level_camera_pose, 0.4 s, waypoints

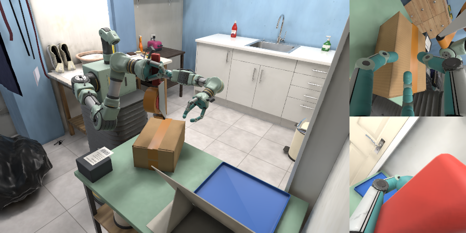R -12 303 848, 92 6 -38, -36 -20 -91, 22, tips 0 2 136, -13 -10 91, 33 -19 84. L 75 564 981, -64 45 -62, -33 -89 -32, 40, tips 0 28 147, 24 -14 147, -25 -14 147. Base. Camera 1544, 1 50 87, 100 -1 0
R497576462592506462464480409022t500500500i500500500m500500500 L519641495436545438467411468040t500500500i500500500m500500500 B500500500

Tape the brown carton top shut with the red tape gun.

R485579433578503437442465427007t500503498i512511431m451527435 L519641495436545438468411469040t500500499i500499500
